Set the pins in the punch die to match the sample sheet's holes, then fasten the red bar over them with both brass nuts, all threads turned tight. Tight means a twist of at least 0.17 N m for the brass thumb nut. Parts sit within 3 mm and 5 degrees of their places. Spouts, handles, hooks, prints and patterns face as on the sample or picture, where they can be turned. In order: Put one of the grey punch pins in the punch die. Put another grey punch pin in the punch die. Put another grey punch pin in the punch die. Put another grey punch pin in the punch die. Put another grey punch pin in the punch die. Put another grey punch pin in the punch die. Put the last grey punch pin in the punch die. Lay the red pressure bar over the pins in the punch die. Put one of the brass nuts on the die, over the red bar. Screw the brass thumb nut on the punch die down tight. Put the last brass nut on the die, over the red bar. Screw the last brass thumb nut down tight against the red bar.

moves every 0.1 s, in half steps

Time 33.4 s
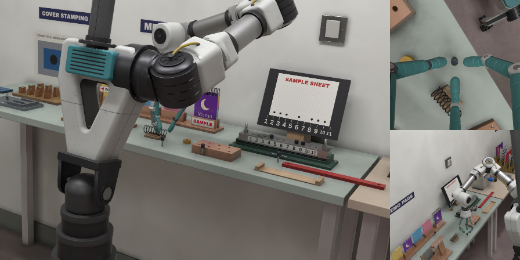C516 R479618659500600500400500506027t500480699i517510699m483510699e550517613

R501526498t500502499i497498499m503498499
R501528498t500507499i492495498m508495498
R498526499t500497502i505502502m496503502
R498522499t500498502i502501502m498501502
R498514499t500502501i499500502m501500502
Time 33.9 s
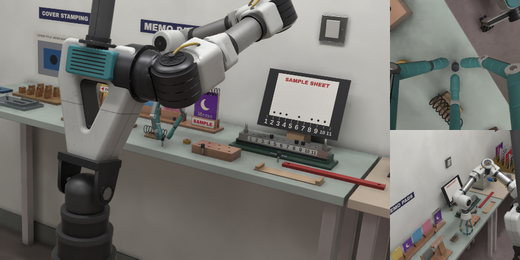C516 R480624659500600500400500506021t500482700i514508700m486508699e550520615

R498508499i496498500m503498500
Rt500506500i495497500m504497500
R496500499t500501499i498498499m502499499
Rt500506498i491495497m509495497
Rt500512495i484491493m516491493
